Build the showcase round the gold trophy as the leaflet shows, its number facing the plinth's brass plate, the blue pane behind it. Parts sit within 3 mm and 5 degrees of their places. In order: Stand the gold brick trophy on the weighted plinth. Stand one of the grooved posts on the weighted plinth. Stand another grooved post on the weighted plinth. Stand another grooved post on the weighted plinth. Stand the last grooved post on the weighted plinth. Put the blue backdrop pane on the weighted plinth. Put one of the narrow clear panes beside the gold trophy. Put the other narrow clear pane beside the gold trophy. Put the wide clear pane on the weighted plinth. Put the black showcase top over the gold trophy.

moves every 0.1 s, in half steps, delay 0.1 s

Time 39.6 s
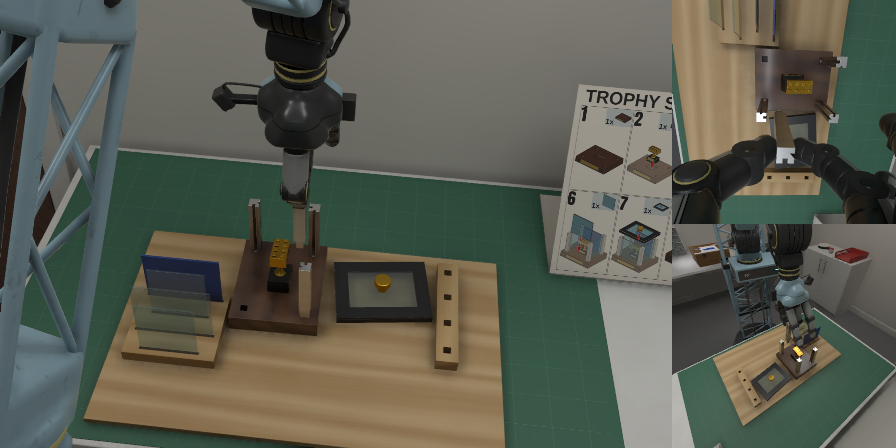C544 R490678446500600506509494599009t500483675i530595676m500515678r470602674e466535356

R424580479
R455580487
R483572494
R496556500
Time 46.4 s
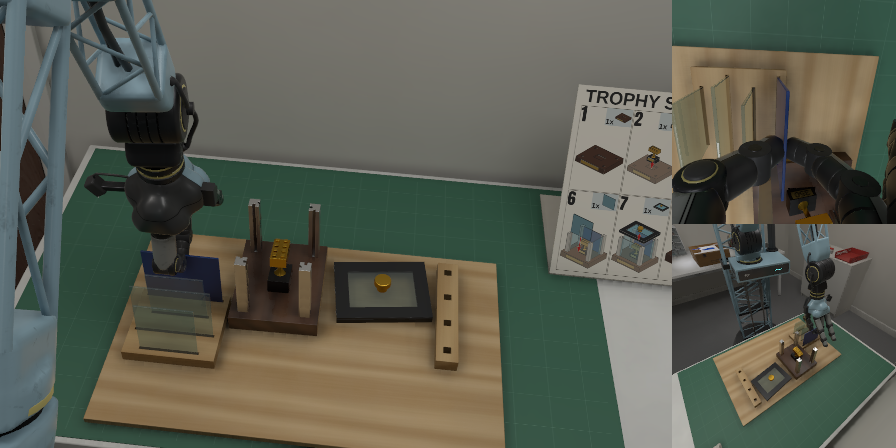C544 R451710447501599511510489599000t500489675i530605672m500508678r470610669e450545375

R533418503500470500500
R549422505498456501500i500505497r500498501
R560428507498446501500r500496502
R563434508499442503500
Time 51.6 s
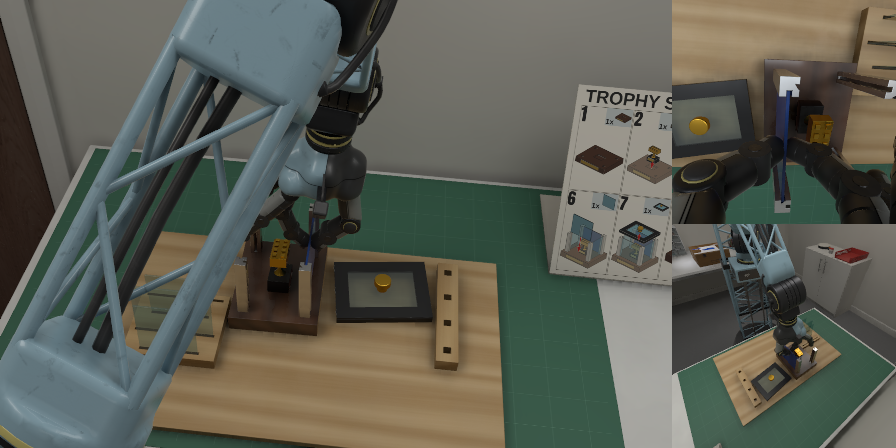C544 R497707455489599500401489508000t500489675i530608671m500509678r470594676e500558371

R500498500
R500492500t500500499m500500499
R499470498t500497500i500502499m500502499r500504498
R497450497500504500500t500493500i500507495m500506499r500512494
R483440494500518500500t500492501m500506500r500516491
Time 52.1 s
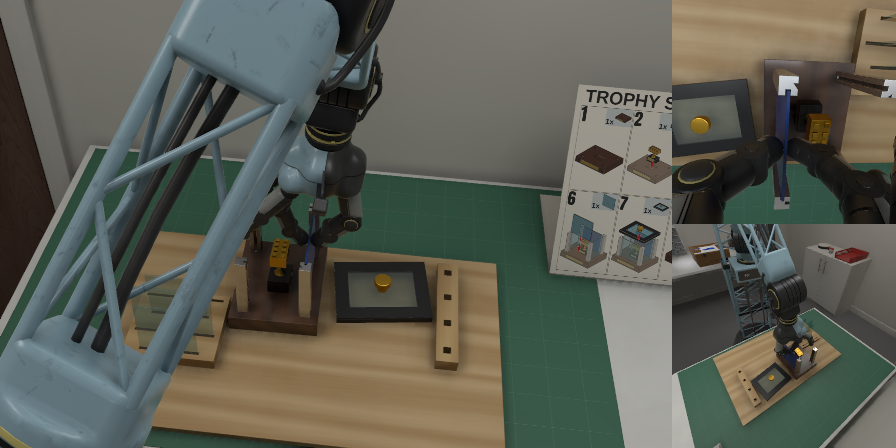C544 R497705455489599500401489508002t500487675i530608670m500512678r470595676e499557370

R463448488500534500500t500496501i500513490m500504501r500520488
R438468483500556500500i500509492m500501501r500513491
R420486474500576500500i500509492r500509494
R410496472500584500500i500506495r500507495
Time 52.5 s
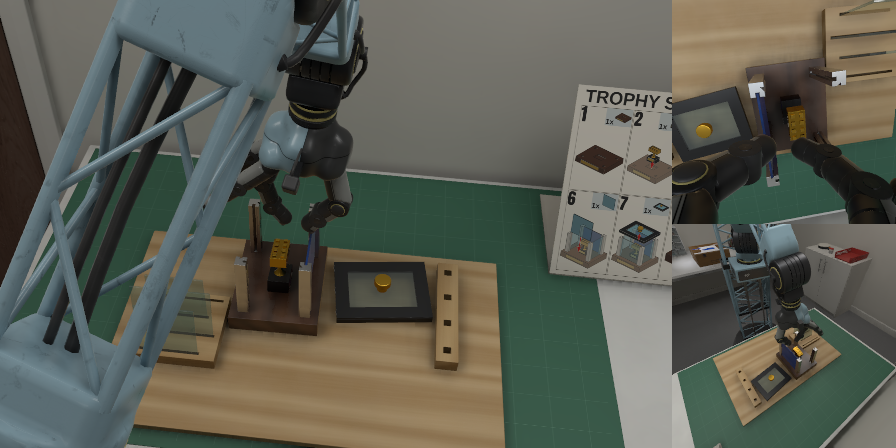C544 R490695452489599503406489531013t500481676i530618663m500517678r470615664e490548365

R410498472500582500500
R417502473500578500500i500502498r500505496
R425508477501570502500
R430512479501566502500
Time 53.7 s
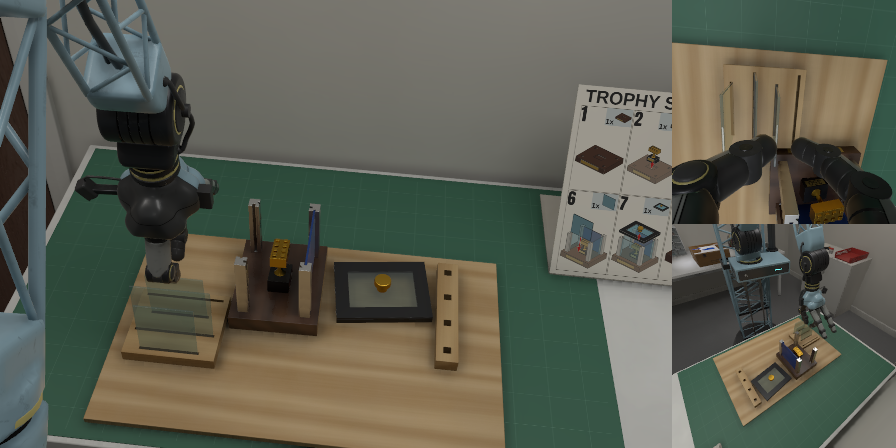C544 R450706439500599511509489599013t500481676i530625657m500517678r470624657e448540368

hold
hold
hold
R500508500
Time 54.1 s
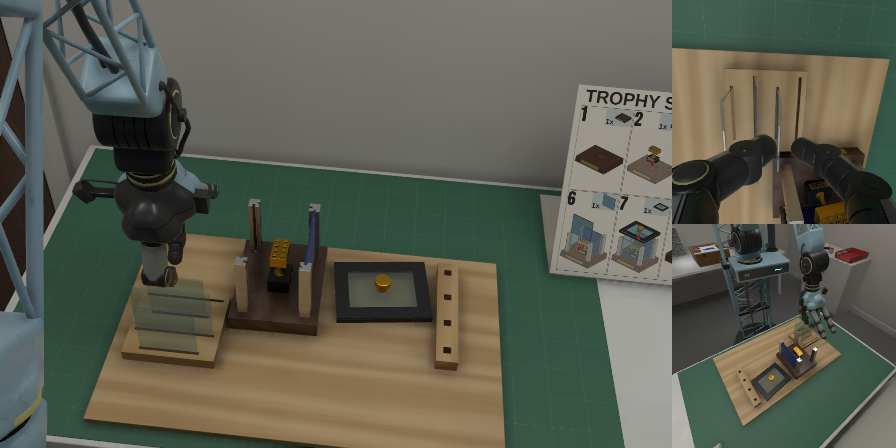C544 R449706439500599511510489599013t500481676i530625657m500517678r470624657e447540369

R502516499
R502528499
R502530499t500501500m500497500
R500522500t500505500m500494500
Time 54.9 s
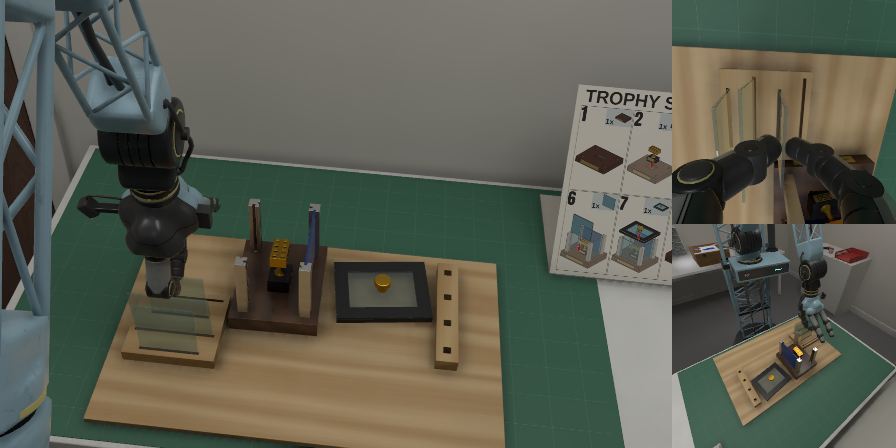C544 R450713439500599511510489599001t500486676i530625657m500510678r470624657e448543374

Rt500505498i500499501m500492497r500499501
Rt500515492i500495505m500476487r500494505
Rt500524486i500493506m500462475r500493506
R500498500t500527484i500493506m500459472r500492506
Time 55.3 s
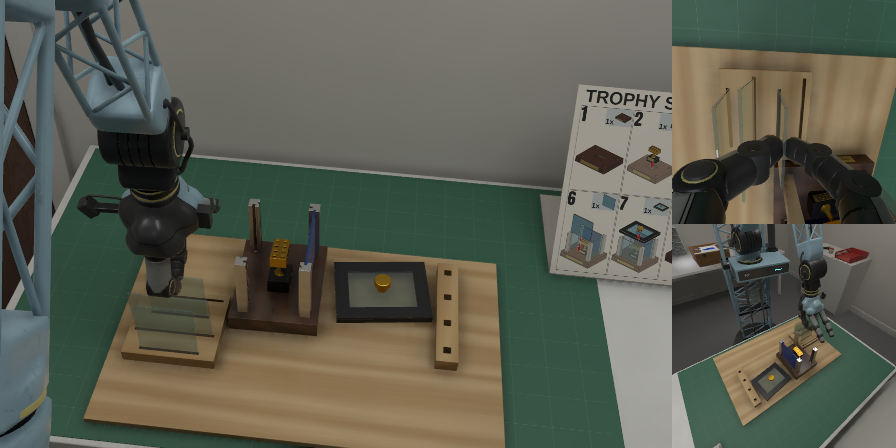C544 R450713439500599511510489599000t500488675i530622659m500509678r470621660e448543374

R500486500i500492506m500459472r500492506
R500470500i500492506r500492506
R499444498i500492506r500492505
R499422498i500492505r500492505
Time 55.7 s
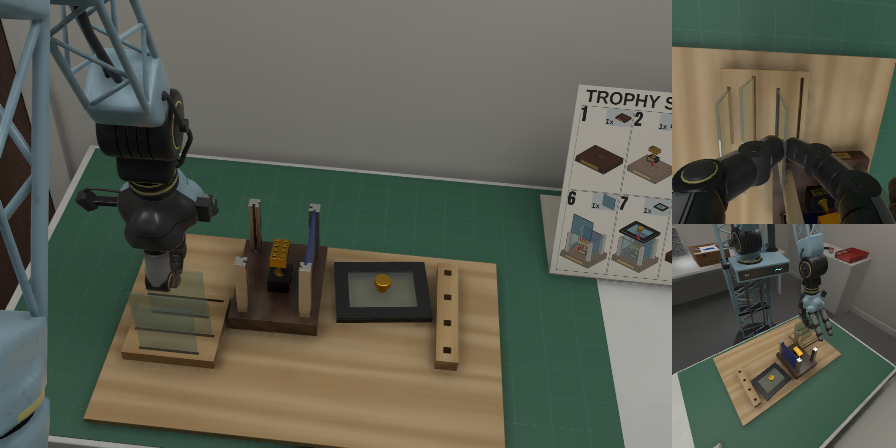C544 R450709439500599511510489599000t500489675i530613667m500508677r470612667e448542372

R503408501i500492505r500492505
R509404507i500494504r500492505
R530406523i500494503r500492504
R552410542
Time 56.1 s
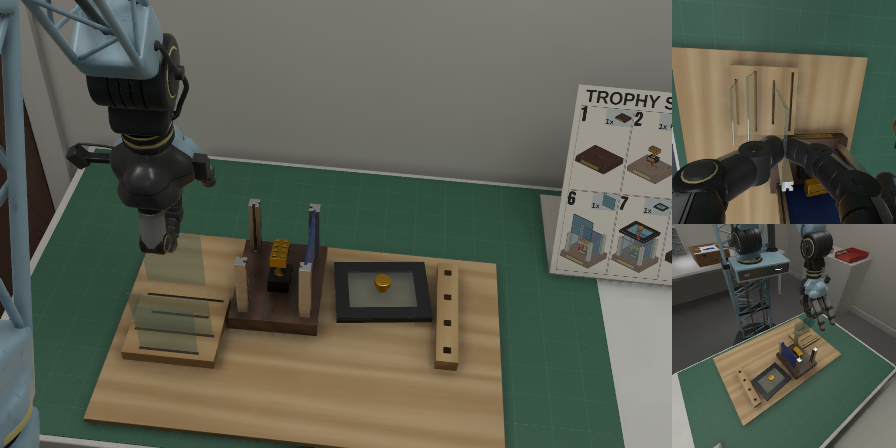C544 R451690440500599512510488599000t500489675i530604672m500508677r470602673e447534358

R577428563i500498501r500495502
R592450575i500496502r500496502
R598476581
R598494579500498500500
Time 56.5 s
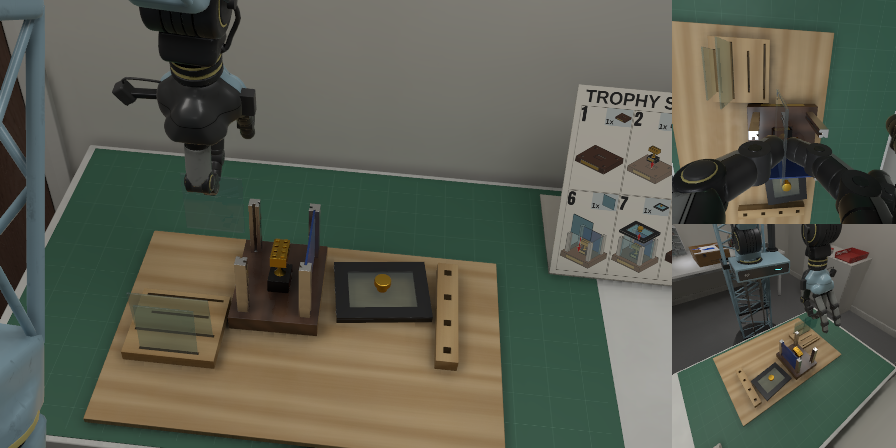C544 R467677453500599511510489599000t500489675i530599675m500508677r470595676e452533356

R594504574
R582508565
R557514545
R533520526
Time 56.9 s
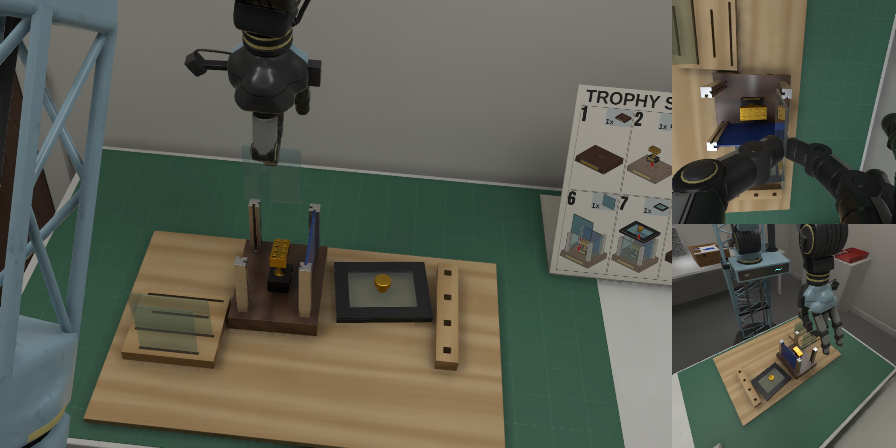C544 R484678468499599510509490599000t500489675i530597676m500508677r470594677e461541368

R512514510502500499500
R503506503
hold
hold
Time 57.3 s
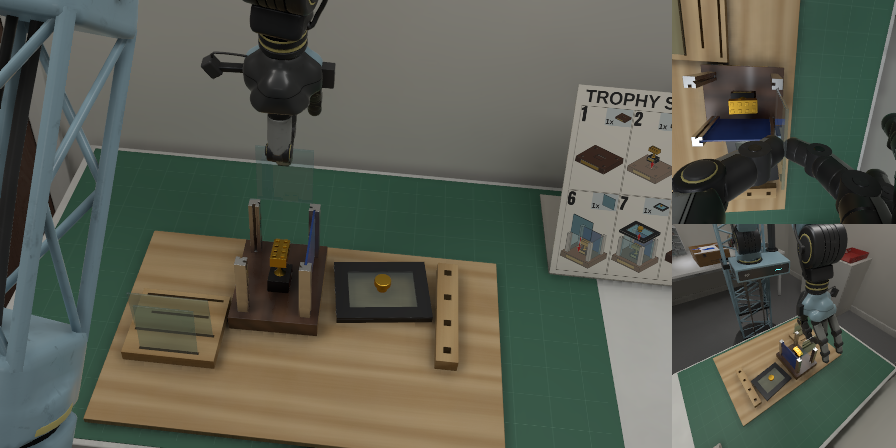C544 R487680470499599511509489599000t500489675i530597676m500508677r470594677e463544372

hold
R498504501
R499508503
R499510503
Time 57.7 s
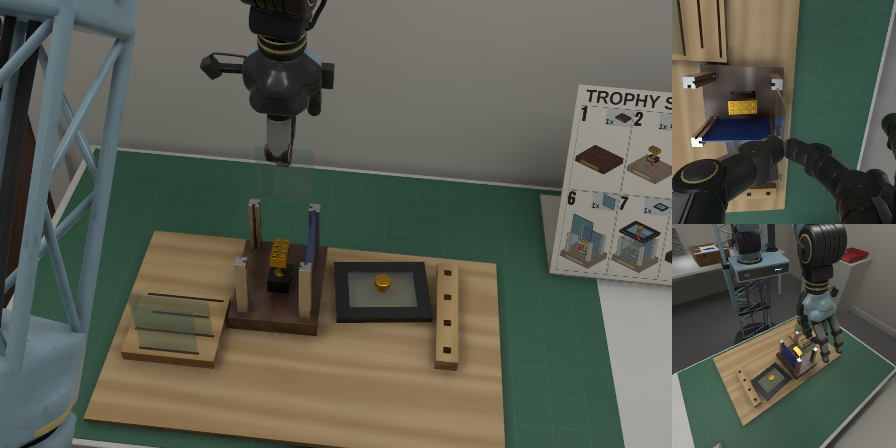C544 R487681470500599511509489599000t500489675i530597676m500508677r470594677e463544372

R501512502
R500512500
R500512500
R500510500
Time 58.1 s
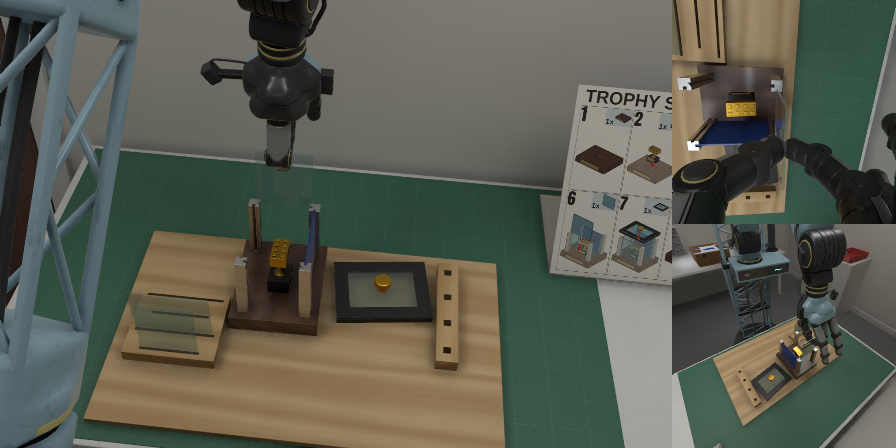C544 R487683471500599511509489599000t500489675i530597676m500508677r470594677e464545373

R499506498
R499504498
hold
R500500500
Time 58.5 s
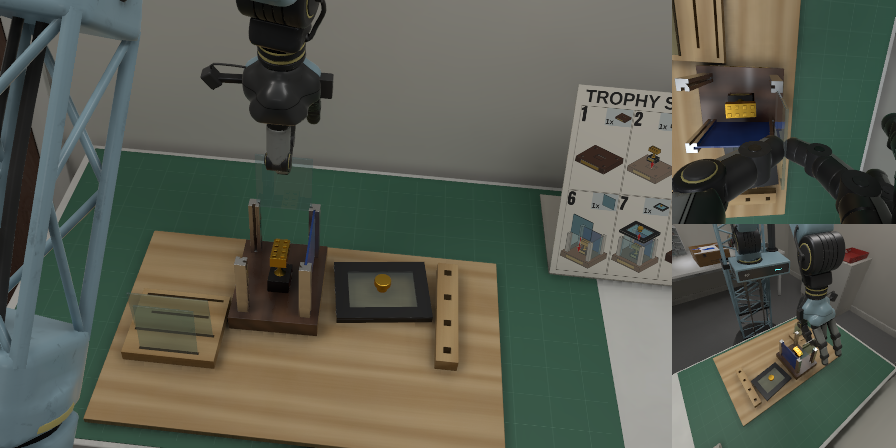C544 R487684470500599511509489599000t500489675i530597676m500508677r470594677e464545374

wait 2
R500506500
R500518500
R500536500
R501552497
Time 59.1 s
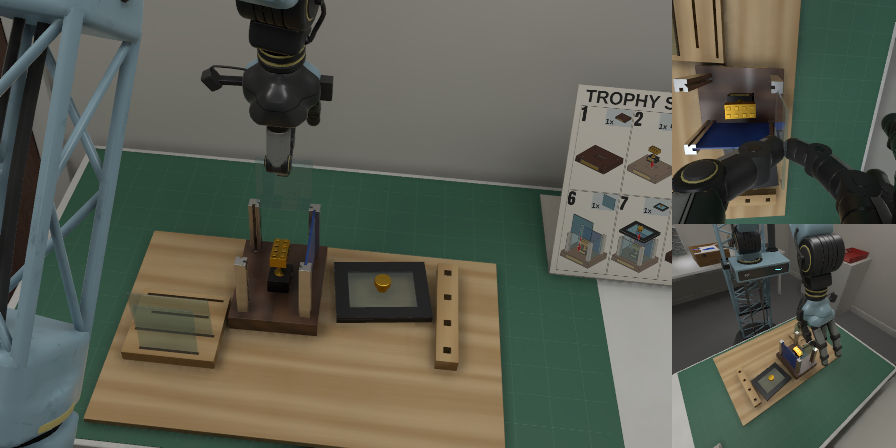C544 R487686470500599511509489599000t500489675i530597676m500508677r470594677e464546374

R501564497
R499570498
R500564500
R499558498
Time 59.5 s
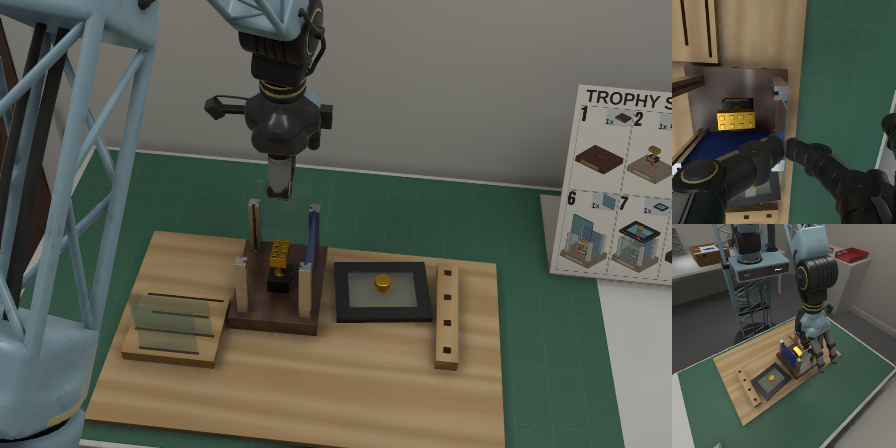C544 R487698470500599511509489599000t500489675i530597676m500508677r470594677e466551380

R499540498
R499524498
R500508500
hold
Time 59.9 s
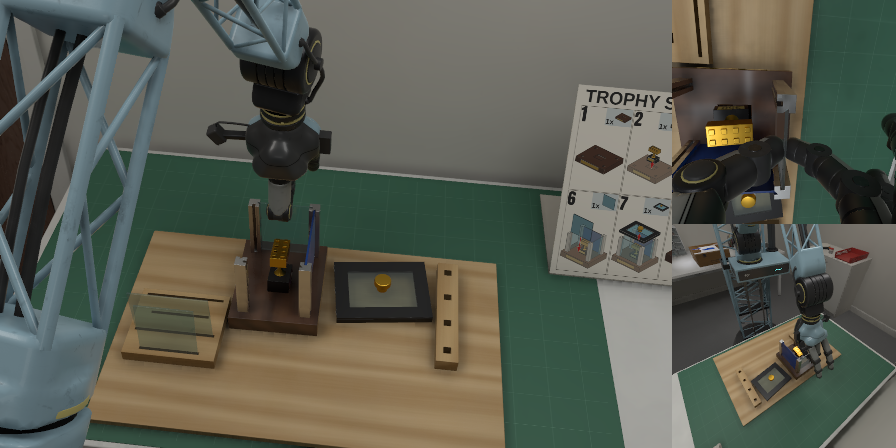C544 R487707470500599511509489599000t500489675i530597676m500508677r470594677e467555384

hold
Rt500521489i500499500m500465479
Rt500508497m500486494
Rt500499500i500501500m500499500
R500498500i500501500m500501500
R500496500t500500499
R500490500t500500499m500500499
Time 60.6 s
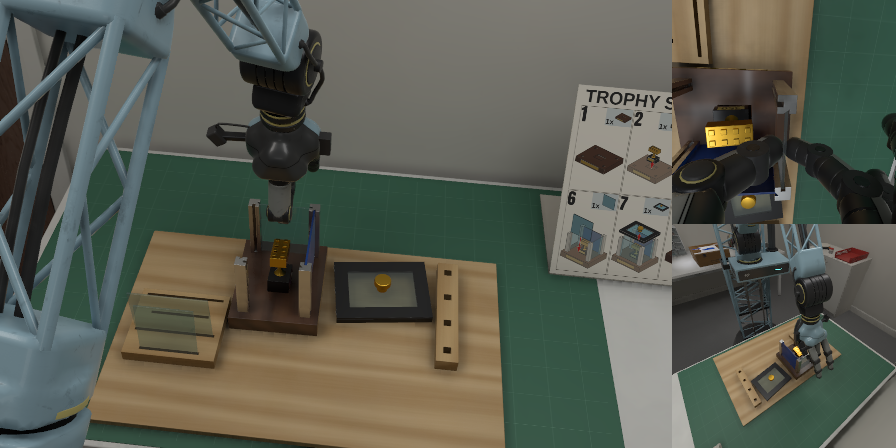C544 R487707470500599511509489599000t500487675i530597676m500510678r470594677e467555384

R499470498t500498499m500501499
R497452497t500495500i500508496m500505499r500509496
R485446482t500493501i500515491m500506500r500517491
R470454464t500496501i500516490r500521487
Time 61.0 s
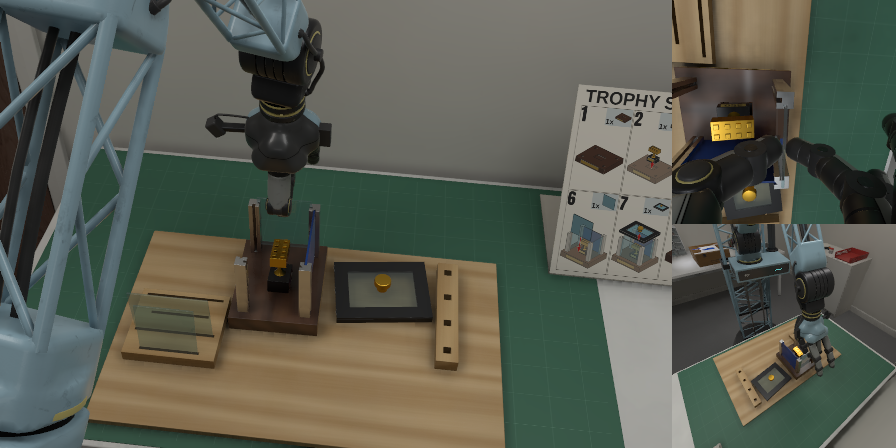C544 R486702470500599511509489599004t500485675i530599675m500512677r470596676e466552382

R449472438i500514490m500502501r500519487
R431488419i500513490r500514490
R422500405i500510492r500508493
R419500404
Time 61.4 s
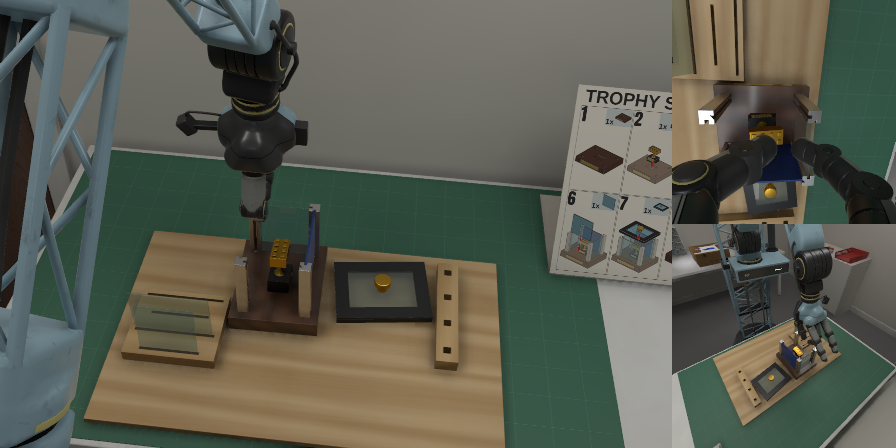C544 R477696458500599512509488599012t500481675i530618663m500517678r470621660e460543372

R419502402498502501500i500503497r500504496
R419508404r500503497
R420526406497502499500i500501499r500503497
R427542412i500501499r500503497
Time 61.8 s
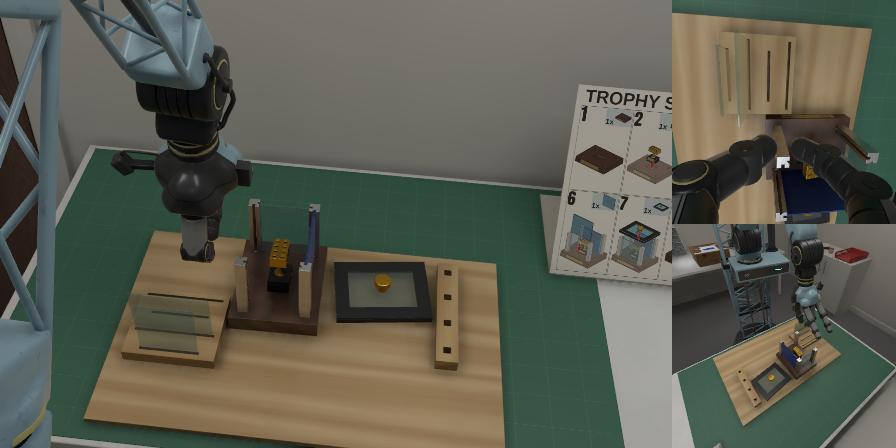C544 R461696438500599512510488599012t500481675i530624658m500517678r470620661e452535360

R442550432r500503497
R462544455r500506494
R481528477
R493512492
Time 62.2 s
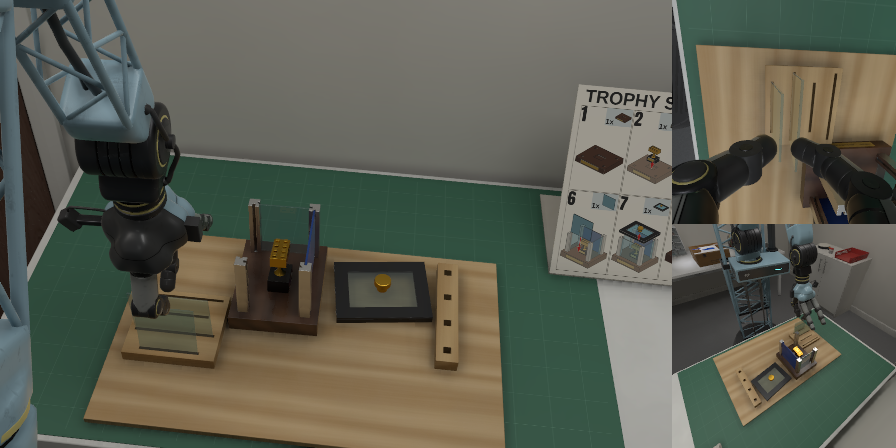C544 R449705423501599511510489599012t500481675i530624657m500517678r470618663e445535360

hold
hold
hold
hold
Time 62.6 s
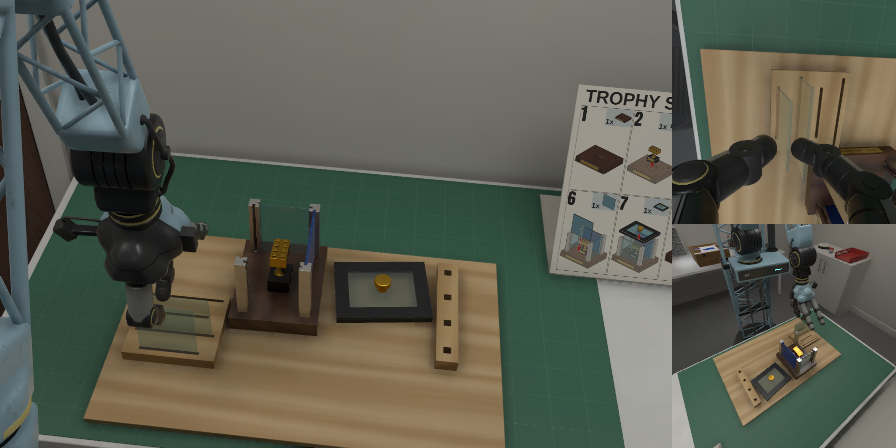C544 R448707422501599511510489599012t500481675i530624657m500517678r470619662e445535361

R501508504
R503516507
R502526506
R501532502t500501500m500498500
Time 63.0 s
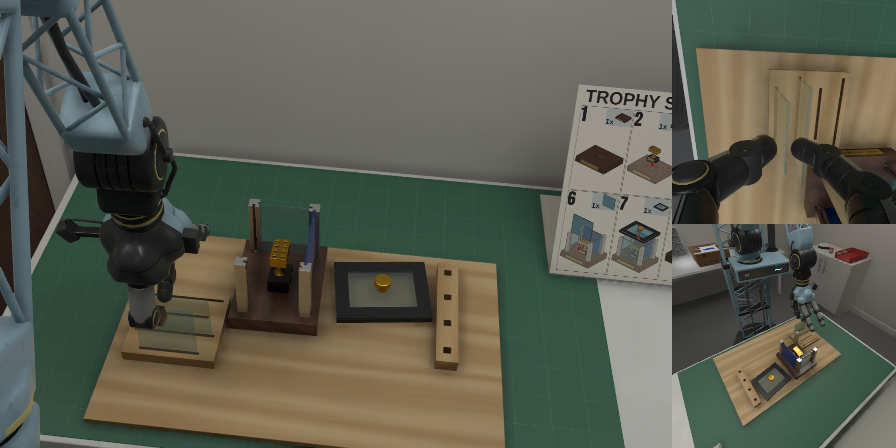C544 R448709423501599511510489599012t500481675i530624657m500517678r470619662e446536363

R499524498t500504500m500495500
R500512496m500495500
R500502494t500504500m500495500
R500500494t500504500m500495500
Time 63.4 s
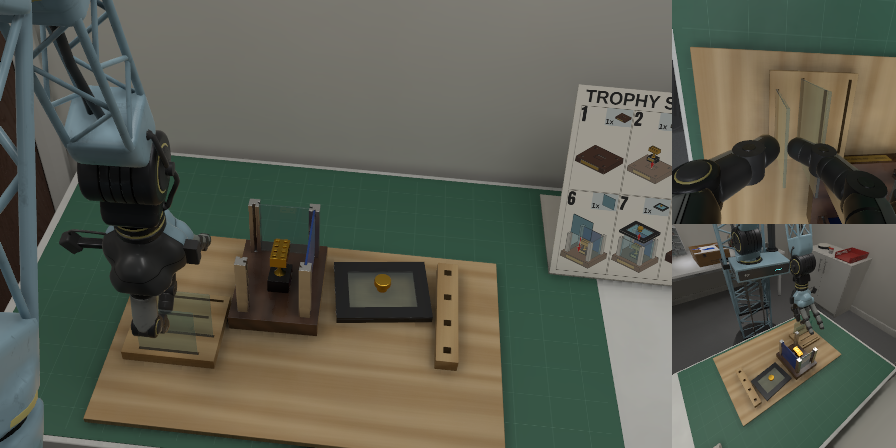C544 R448713423501599511510489599005t500484675i530624657m500512678r470619662e446539367

Rt500504500m500495500
Rt500501501m500499500
Rt500509496i500497503m500484492r500504496
Rt500519490i500494505m500469481r500501499
Rt500527484i500493506m500459472r500497502
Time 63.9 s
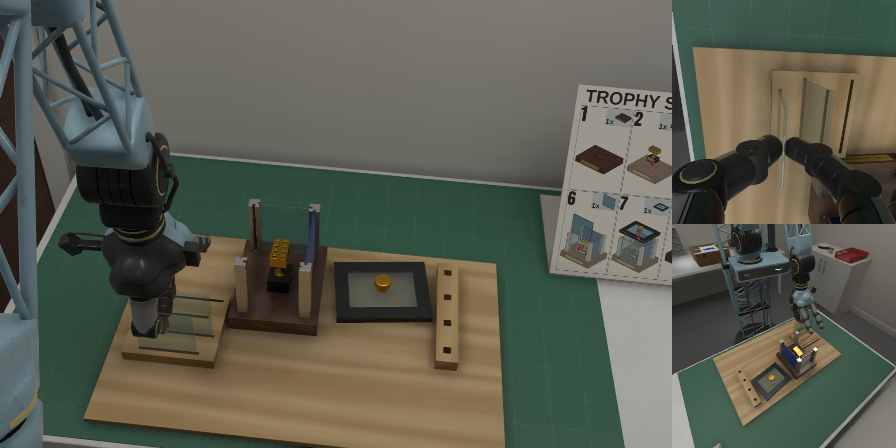C544 R448713422501599511510489599000t500487676i530624657m500509678r470619662e446539367

Ri500492506r500495504
R500498500t500526485i500492506r500495504
R499486498i500492506m500459473r500497502
R499470498i500492505
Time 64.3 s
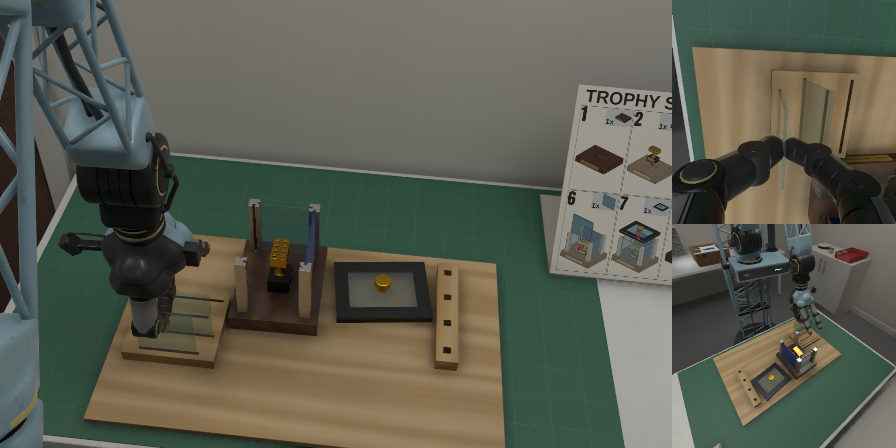C544 R448713422501599511510489599000t500489674i530615665m500508677r470611668e446539367

R499444498i500492505r500498501
R502422499i500492505r500497502
R508408505i500492505r500496502
R521404509i500491504r500496502
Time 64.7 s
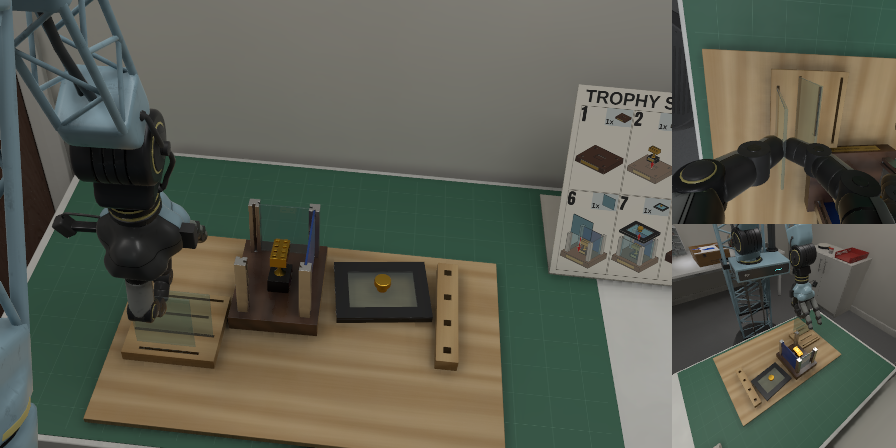C544 R448703422501599511510489599000t500489674i530605671m500508677r470608670e445533357

R550406524
R580410536i500495502r500496502
R603430547r500495502
R611452550500498500500
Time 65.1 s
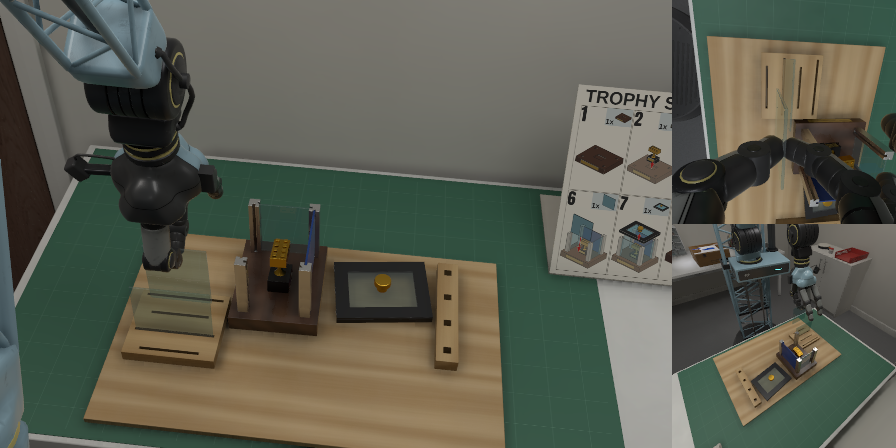C544 R457683427501599511510489599000t500489674i530596675m500508677r470603673e448527343

R609478551r500495502
R600496546500498500500m500460473r500495502
R572512533
R543520518
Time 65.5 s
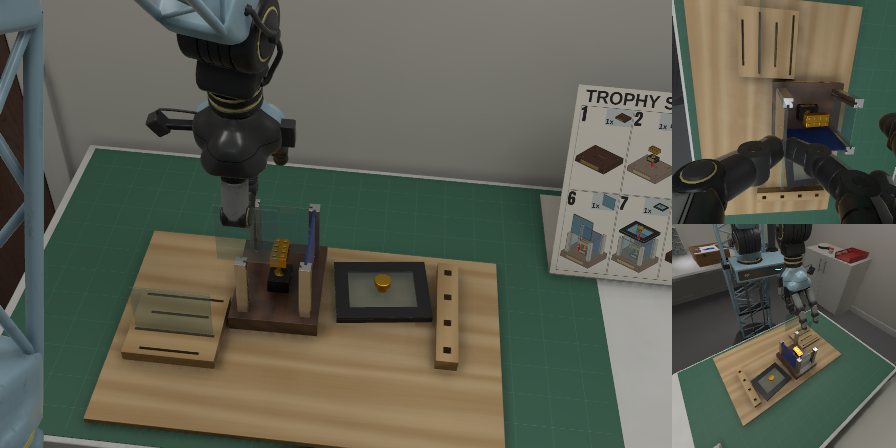C544 R479677437500599511509489599000t500489674i530595676m500508677r470597675e456530348

R517516506e503508518
hold
R498500501
hold
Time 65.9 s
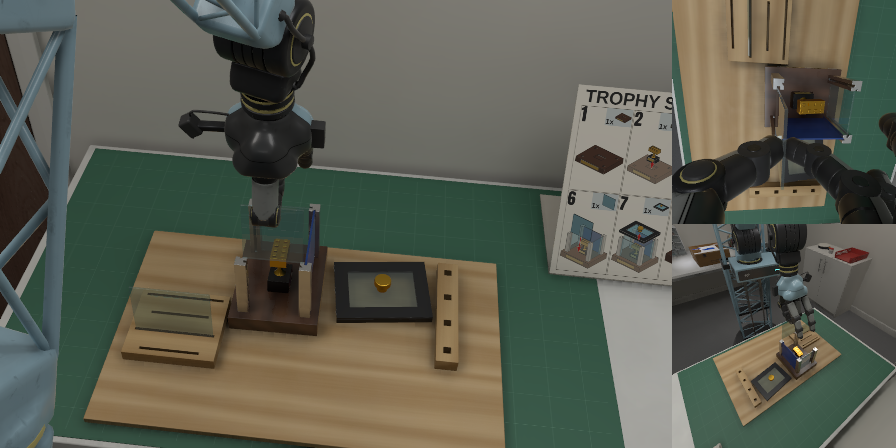C544 R484680440500599511508489599000t500489674i530595676m500508677r470595676e458532352

R500500500
hold
hold
R501504502
R501508502
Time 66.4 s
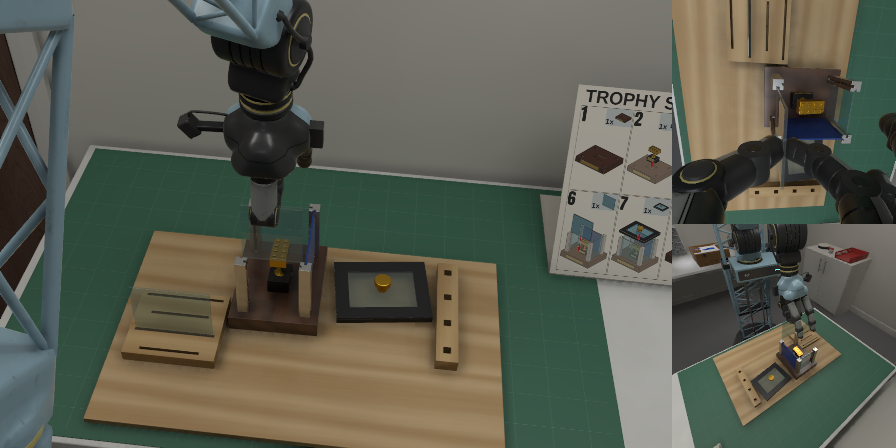C544 R484680440500599511508489599000t500489674i530595676m500508677r470595676e458532352

R499512503
R499512503
R500512500
R500512500
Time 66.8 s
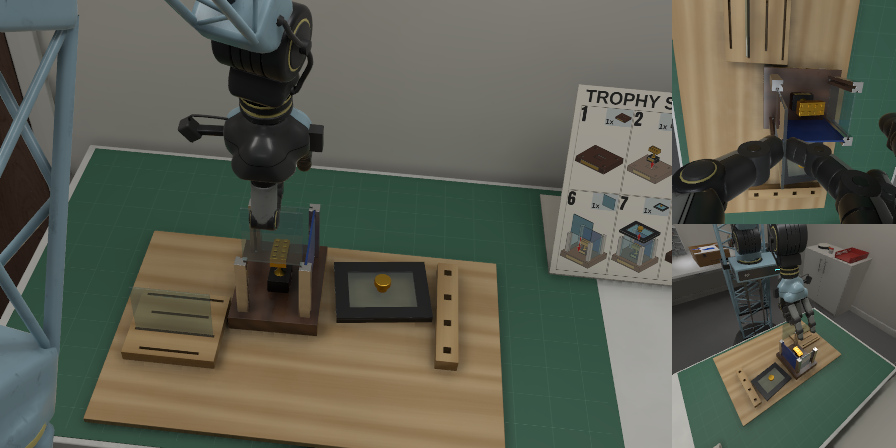C544 R484682440500599511509489599000t500489674i530595676m500508677r470595676e458533354

R500510500
R500508500
hold
hold
